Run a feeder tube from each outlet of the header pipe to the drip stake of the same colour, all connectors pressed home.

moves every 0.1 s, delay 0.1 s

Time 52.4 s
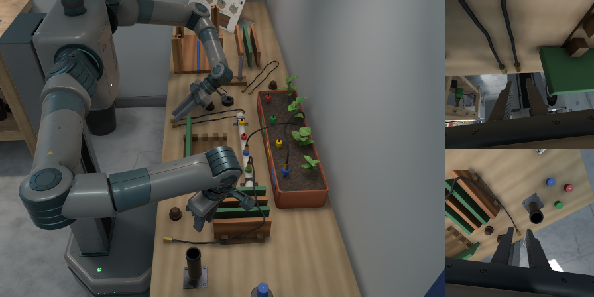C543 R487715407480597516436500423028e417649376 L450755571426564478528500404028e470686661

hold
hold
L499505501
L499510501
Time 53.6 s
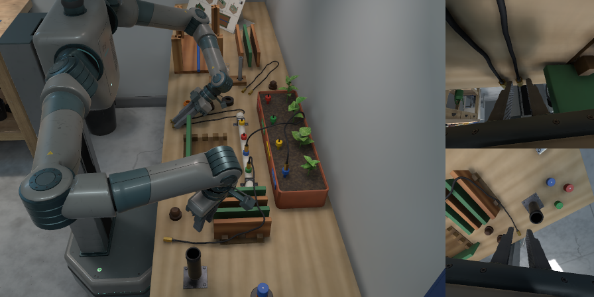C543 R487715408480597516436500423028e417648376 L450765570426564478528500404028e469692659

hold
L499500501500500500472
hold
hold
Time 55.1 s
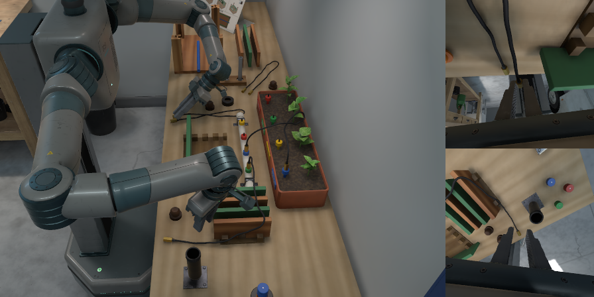C543 R487715408480597516436500423028e417649376 L452750573435573482527500404014e471678664

L517445517505504478500
L517446518506503477500
L520447516506503476500e501446508
Re503499501 L522451515506504476500e501448504
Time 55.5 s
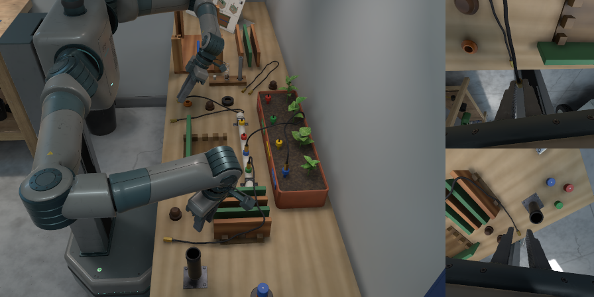C543 R487715407480597516436500423028e417649376 L457735577451587488523499403014e472665668

R499499501 L529458512505504476500e501453502
L535468509505504476500e503462496
L544478504504504476500e505472492
L550488500504503476500e508482488
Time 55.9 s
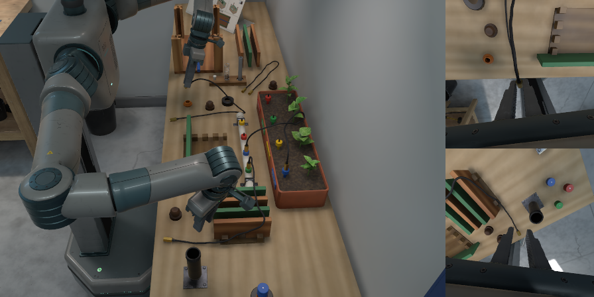C543 R487715407480597516436500423028e417648376 L466721581476597495519500402014e472650669

L554496497504503476500e510488486
L556502494504503475500e512495484
L554508491503504474500e513501481
L552514488503504474500e515508479
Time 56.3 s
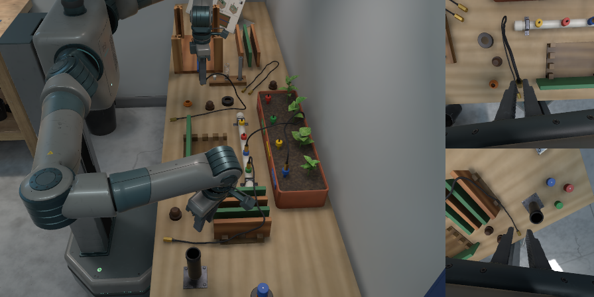C543 R487715408480597516436500423028e417648376 L485718580505600501515500401014e476645664

L548522485503504474500e517514476
L546527481503504475500e519523473
Re503500501 L544532479502504475500e518530471
L543533478502504475500e517533470
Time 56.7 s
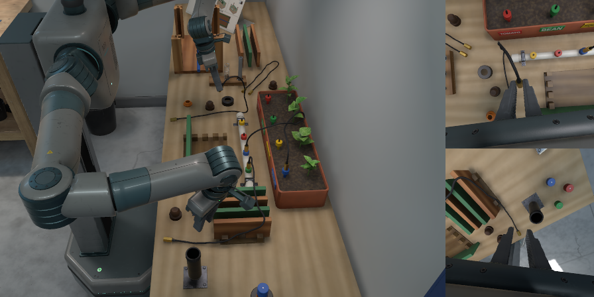C543 R487715408480597516436500423028e417648376 L501725575532595504511500401014e481650656

L540534478501504475500
L536533480501503477500
L529532483500503481500
L522531488500502486500
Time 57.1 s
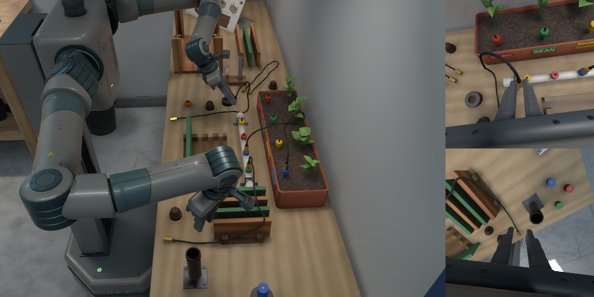C543 R487715407481597516436500423028e417649376 L513735569553585504507500400014e485658649

L513527492500502491500
L506522496500501494500
L502513499
L500507500500500499500
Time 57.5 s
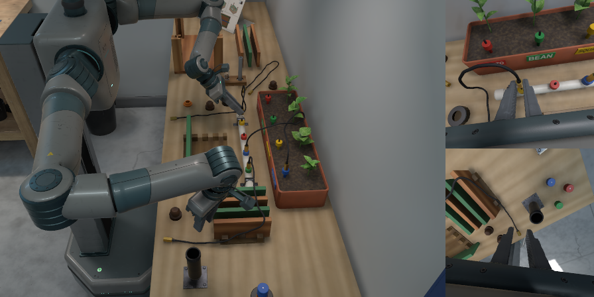C543 R487715408481597516436500423028e417649376 L519744565564577503505499400015e486668644

hold
hold
L498499501
hold
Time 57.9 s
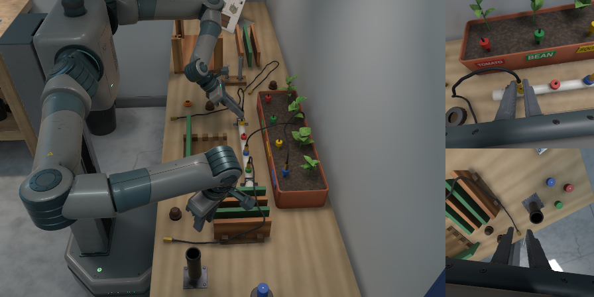C543 R487715408480597516436500423028e417649376 L520746565564576503505499400014e486669644

hold
hold
hold
hold
